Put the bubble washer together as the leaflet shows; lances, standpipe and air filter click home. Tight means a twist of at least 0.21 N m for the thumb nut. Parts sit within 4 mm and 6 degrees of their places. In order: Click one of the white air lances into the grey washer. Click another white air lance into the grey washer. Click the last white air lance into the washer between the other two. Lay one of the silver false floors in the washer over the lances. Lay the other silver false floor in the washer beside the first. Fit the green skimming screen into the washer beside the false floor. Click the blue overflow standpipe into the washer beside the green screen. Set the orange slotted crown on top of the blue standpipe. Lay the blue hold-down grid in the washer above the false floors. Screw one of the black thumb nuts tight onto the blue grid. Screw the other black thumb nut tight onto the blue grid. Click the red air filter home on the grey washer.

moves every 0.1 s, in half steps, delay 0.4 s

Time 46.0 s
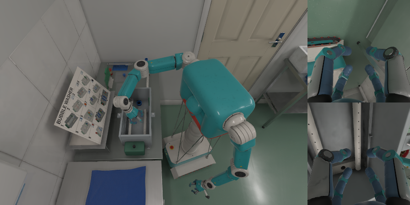C554 R472733387538592500564473428042t500472623i528500623m500527623r472500623e480681453 L578866302452588499471484406040t500527623i526500623m500474623r474500623e627751313

R519474637502500514500
R520476635502500514500e564464626
R519484637500500514500e581458621
R518492637500500514500
R518512633500500512500
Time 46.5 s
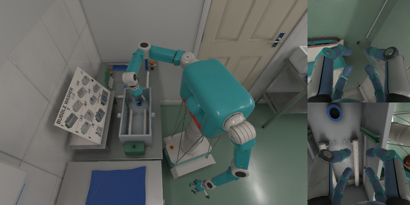C554 R476724423525597500567483428041t500472623i528500623m500527623r472500623e483673492 L577865302452588499471483406040t500527623i526500623m500474623r474500623e628751312

R517534627502500514500
R514564612502500512500
R512586597500500510500
R509590579501500508500
R507580564501500508500
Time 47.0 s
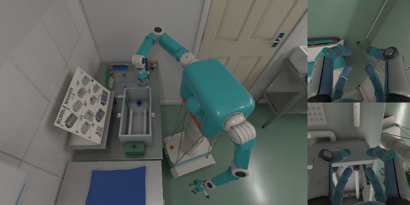C554 R481722463510599499569492428041t500472623i528500623m500527623r472500623e506663525 L578865302452588499471483406040t500527623i526500623m500474623r474500623e628751312

R506562550499502506500
R506544536499502504500
R503522519
R501506506
hold
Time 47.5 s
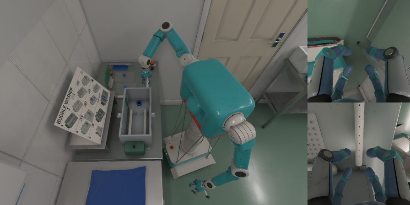C554 R484742485502600500570499429041t500472623i528500623m500527623r472500623e524659535 L578865302452588499471483406040t500527623i526500623m500474623r474500623e628751312

hold
R501518496500500502500
R501538494
R503544496
R500536498
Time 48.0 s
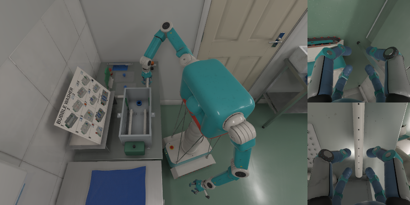C554 R484749490501600500569500428041t500472623i528500623m500527623r472500623e526659536 L578865302452588499471483406040t500527623i526500623m500474623r474500623e628751312

R502520500
hold
hold
hold
R498496502t500509500i492500500m500492500r508500500
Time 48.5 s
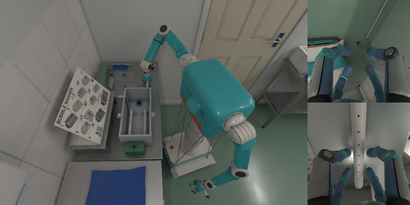C554 R484758489500600500570500428041t500472623i528500623m500527623r472500623e522664536 L578865302452588499471483406040t500527623i526500623m500474623r474500623e628751312

Rt500512500i488500500m500488500r511500500
Rt500511500i488500500r512500500
R500496500t500506497i490500496m500490496r509500496
Rt500518488i474500483m500474483r524500484
Rt500528480i462500469m500462469r536500471
R500492500t500529478i461500467m500462467r537500469
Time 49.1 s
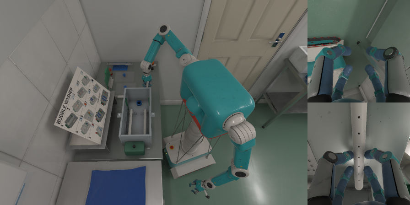C554 R484758489500600500570500428030t500479624i523500624m500522624r477500623e522664536 L578865302452588499471483406040t500527623i526500623m500474623r474500623e628751312

R500464498502500500500m500462467r537500469
R501428492
R499394484t500527480
R498372475500498500500r537500469
R497364469
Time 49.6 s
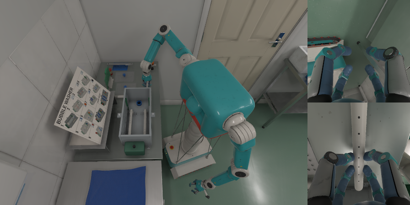C554 R484757489500600500570500428023t500482622i519500622m500519622r481500622e522664536 L578865302452588499471483406040t500527623i526500623m500474623r474500623e628751312

R496366463
R494380442
R490402417500498498500e431518474
R484440392e393530449
R479476373e375538426
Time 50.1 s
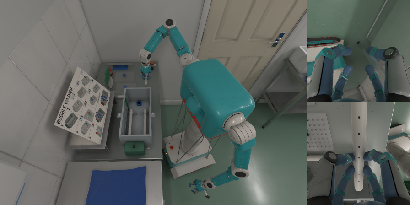C554 R483729484499600500570501428022t500483621i518500622m500519622r482500622e528653536 L578865302452588499471483406040t500527623i526500623m500474623r474500623e628751312

R480494365500498500500e374540404
R482498363500498500500e388534392
R481498361e403526380
R481498363e420518373
R482498363500498500500e437514370
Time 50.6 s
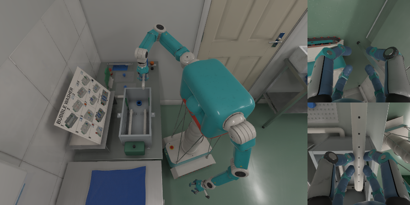C554 R479709456500600500570501429022t500483621i518500622m500519622r482500622e508658525 L577865302452588499471483406040t500527623i526500623m500474623r474500623e627751312

R482498363e452508364
R482502363e467504369
R482506365
R484510378498498502500
R485512396
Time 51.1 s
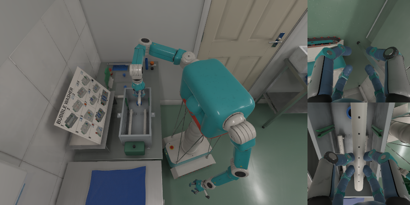C554 R473709418500600501571501430022t500483621i518500622m500519622r482500622e484664492 L577865302452588499471483406040t500527623i526500623m500474623r474500623e627751312

R489510421
R493508444t500526482i462500467
R497502471
R499498492
hold
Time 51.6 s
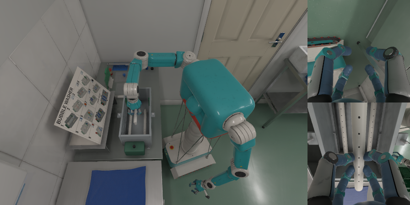C554 R468712386500600501572501430022t500483621i518500622m500519622r482500622e479666459 L578865302452588499471483406040t500527623i526500623m500474623r474500623e628751312

hold
R500524498498500500500
R501552496
R501572496498502498500
R501578496496502497500
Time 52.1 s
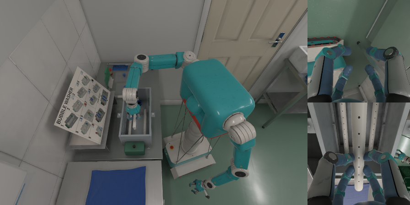C554 R468713381499600500572501430022t500483621i518500622m500518622r482500622e480667451 L578865302452588499471483406040t500527623i526500623m500474623r474500623e628751312

R501582496496500499500e500544502
R500580498496500499500e501540504
R500574500496502499500
R502570502496500501500
R502554502496500501500
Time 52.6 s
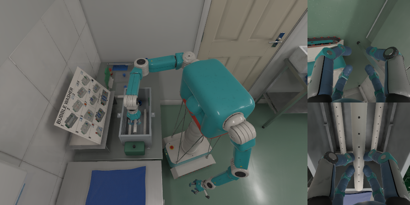C554 R468730379501600498571498430022t500483621i518500622m500518622r482500622e480675451 L577865302452588499471483406040t500527623i526500623m500474623r474500623e628751312

R502538500
R500518500
R500504500
hold
hold
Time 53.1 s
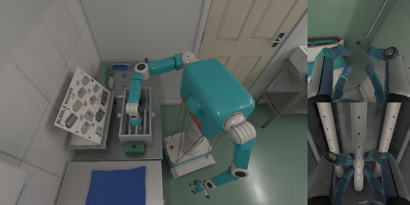C554 R467748379500600494571496430022t500483621i518500622m500518622r482500622e480686453 L578865302452588499471483406040t500527623i526500623m500474623r474500623e627751312

R504498501502500500500
R504502503
R504504503
R502506502498500502500
R500506502
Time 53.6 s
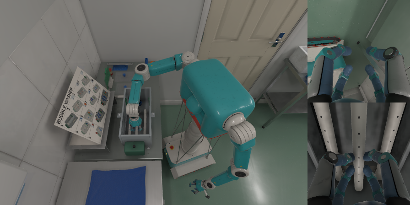C554 R467750379500600495571496430022t500483621i518500622m500518622r482500622e481688453 L578865302452588499471483406040t500527623i526500623m500474623r474500623e627751312

R500508502
R502506500
R502504498502500500500
hold
hold
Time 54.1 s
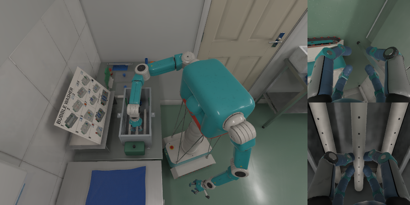C554 R468752380500600494571496430022t500483621i518500622m500518622r482500622e481689453 L578865302452588499471483406040t500527623i526500623m500474623r474500623e627751312

Rm500461466r537500468
R502498500
hold
hold
hold
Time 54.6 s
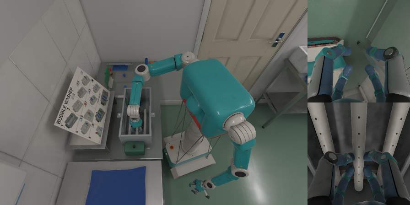C554 R468753380499600495571497430022t500483621i518500622m500518622r482500622e481689452 L578865302452588499471483406040t500527623i526500623m500474623r474500623e627751312

R502498500
hold
hold
hold
R502502498504500499500
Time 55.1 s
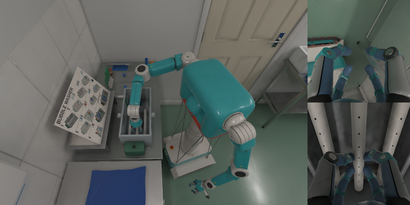C554 R468753380499600495571497430022t500483621i518500622m500518622r482500622e481689452 L578865302452588499471483406040t500527623i526500623m500474623r474500623e627751312

R500506498508500499500
R501510496508500499500
R502512498506500501500
R502514500
R502518500
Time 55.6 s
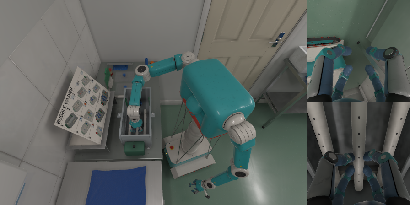C554 R468754380500600497571498430022t500483621i518500622m500518622r482500622e481690452 L578865302452588499471483406040t500527623i526500623m500474623r474500623e627751312

R502524500
R502530500t500527480m500462468r537500469
hold
hold
R502516500
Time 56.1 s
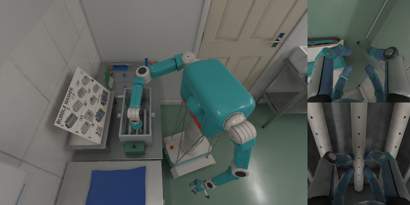C554 R468756379499600500571501430022t500482621i518500622m500518622r482500621e482690448 L578865302452587499471483406040t500527623i526500623m500474623r474500623e627751313

R502506500
R504496501
R504490503
R504488503498500500500
hold
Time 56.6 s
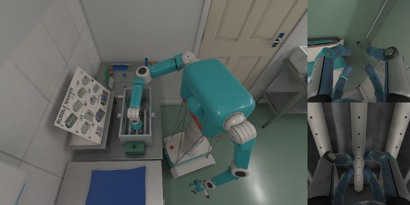C554 R468756379499600500571501430022t500482621i518500621m500518622r482500621e482691448 L578865302452587499471483406040t500527623i526500623m500474623r474500623e627751313

hold
R502492500t500522487i469500478m500469478r531500478
R502496500502500500500t500508496i488500494m500488494r512500494
Rt500499500i501500500m500501500r499500500
Rt500498500i502500500m500502500r498500500
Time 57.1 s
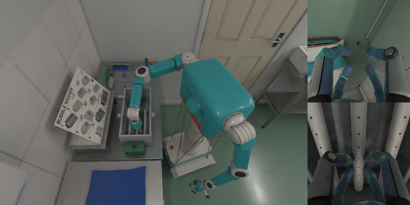C554 R468756379500600500571500430022t500482621i518500622m500518622r482500622e482691449 L577865302452588499471484406040t500527623i526500623m500474623r474500623e628751312

R502496500t500497500i502500500m500503500r497500500
Rt500497500i503500500m500503500r496500500
Rt500494501i506500501m500507501r493500501
Rt500492501i507500501m500507501r492500501
Rt500494501m500505501r495500501
Rt500498500i503500500
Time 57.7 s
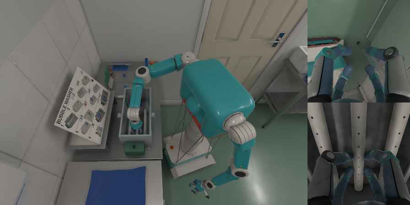C554 R468756379500600501571501430030t500478622i521500622m500521622r479500622e482690448 L578865302452588499471483406040t500527623i526500623m500474623r474500623e627751312

R502492500t500503500i499500500m500498500r502500500
R502466500t500506498i489500496m500489496r510500497
R500432502t500502501i498500500m500498500r502500500e491458505
R498400510t500506498i489500496m500489496r511500496
R496386524t500514494i480500491m500480491r520500491
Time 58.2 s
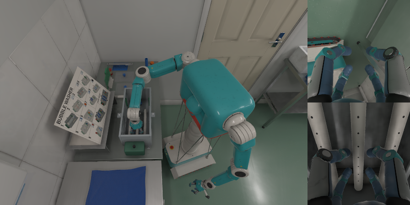C554 R468756379500600501571501430043t500471623i528500623m500528623r472500623e482690448 L577865302452588499471483406040t500527623i526500623m500474623r474500623e627751312

R484398556t500499501i503500502m500504502r497500502
R473422591m500510504r491500504
R467444612
R466458620i507500502e504474610
R463468622e510474607
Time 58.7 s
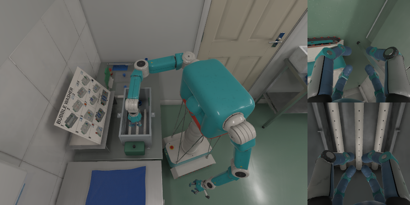C554 R468736381499600500571501429022t500480620i516500619m500516619r483500619e480679452 L578865302452588499471483406040t500527623i526500623m500474623r474500623e628751312

R463474624
R463484626i501500500
R463492626500498500500
R461496625
R461498623500500500500
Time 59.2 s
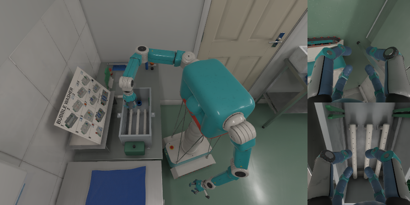C554 R458721414500600500571501429037t500475623i525500623m500525623r475500623e480671479 L577865302452588499471483406040t500527623i526500623m500474623r474500623e627751312

R461500623
R463508624e540488562
R464530616
R468556606
R471582590500502502500
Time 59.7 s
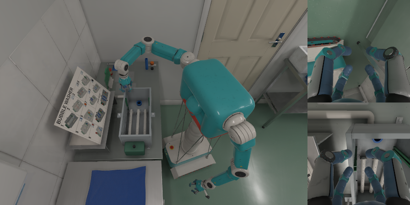C554 R448720448500600500571500430037t500475623i526500623m500525623r475500623e488669504 L578865302452588499471483406040t500527623i526500623m500474623r474500623e628751312

R475594579
R481590564
R485578552
R487560538
R491542529
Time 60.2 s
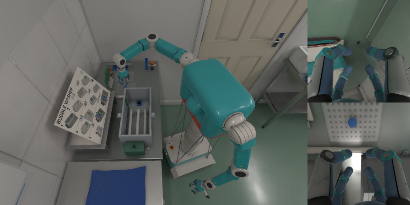C554 R439735476500600500571500429037t500475623i526500623m500525623r475500623e497671517 L578865302452588499471483406040t500527623i526500623m500474623r474500623e628751312

R495520515
R499506504
hold
hold
R502496500
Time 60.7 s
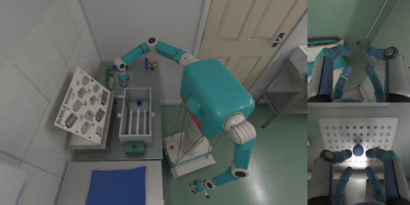C554 R436751488500600500571500429037t500475623i526500623m500525623r475500623e498679518 L577865302452588499471483406040t500527623i526500623m500474623r474500623e628751312

hold
R500506500
R500526502498498500500
R500540502
R500538502
R502526500
hold
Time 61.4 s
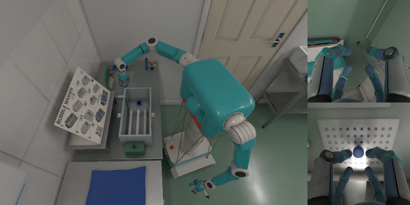C554 R436753488500600501571500429037t500475623i526500623m500525623r475500623e498680518 L578865302452588499471483406040t500527623i526500623m500474623r474500623e628751312

R502500500
hold
hold
R500498500t500509500i491500500m500491500r508500500
Rt500512500i488500500m500488500r512500500
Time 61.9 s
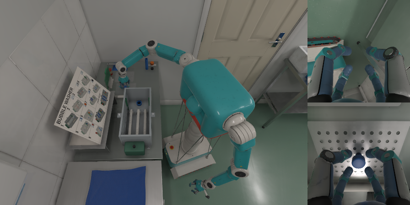C554 R436761489500600500572500430037t500475623i526500623m500525623r475500623e498684517 L578865302452588499471483406040t500527623i526500623m500474623r474500623e628751312

R500498500t500508500i492500500m500492500r508500500
Rt500510495i485500493m500485493r515500493
Rt500520487i472500481m500471480r529500480
Rt500525483i467500474m500465473r535500473
Rt500521487i472500480m500470479r530500479
Rt500521487i471500480m500469479r530500479
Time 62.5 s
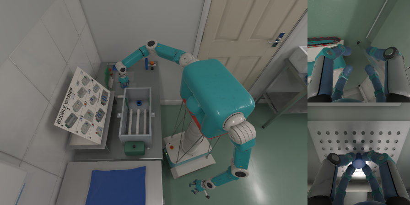C554 R436761488500600500572500430021t500483624i517500624m500518624r482500624e498684517 L578865302452588499471483406040t500527623i526500623m500474623r474500623e628751312

R500494500t500521486m500469478
hold
Rr531500478
R500494500
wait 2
R503462496e501474504
R503424492
R506390487t500522485i470500478m500467476r532500476
R512372478t500525482i466500473m500464471r535500471
R513364472t500527479i464500469m500462466r538500467
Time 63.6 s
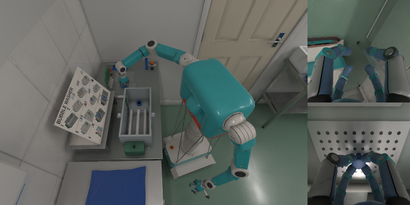C554 R435761489500600500572500430017t500485622i515500622m500516622r484500622e498684517 L578865302452588499471483406040t500527623i526500623m500474623r474500623e628751312

R516366466t500528478i462500467m500460464r539500465
R517368462500500500500
R517370458i463500467
R525388437e488462478
R533410414e481466468
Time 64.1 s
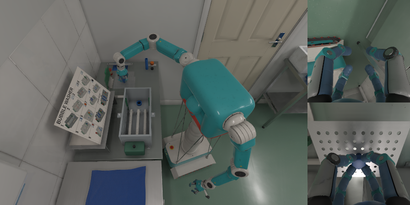C554 R437734484500600500571500430017t500486622i515500622m500516622r484500622e499671519 L578865302452588499471483406040t500527623i526500623m500474623r474500623e627751313

R542446394
R547480380
R549500376500500500500
R547506376
R548506374
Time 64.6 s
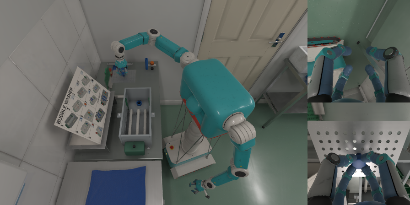C554 R443703468499600499571500430017t500486622i514500622m500516622r484500622e497661515 L577865302452588499471483406040t500527623i526500623m500474623r474500623e627751312

R550506374500500500500e461504416
R549508376e467498409
R547510380
R540518393
R533526412
